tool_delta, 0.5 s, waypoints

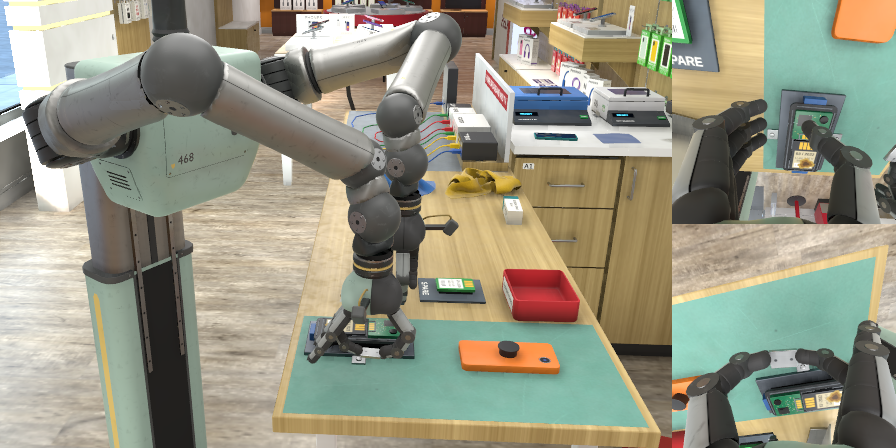R 53 591 938, -1 100 0, -98 -1 20, 25, tips 0 -23 130, 23 87 141, 0 20 132, -23 87 141. L 116 566 1124, 0 100 0, -6 0 -100, 40, tips 0 30 145, 23 -28 146, 0 -28 146, -23 -28 146. Base. Camera 651, 0 37 93, 100 0 0

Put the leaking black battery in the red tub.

R519496522500501484485t500505497i500504497m500492496r500504497 L406548501500500500501t500500500i500500500m500500500r500500500 B500500500
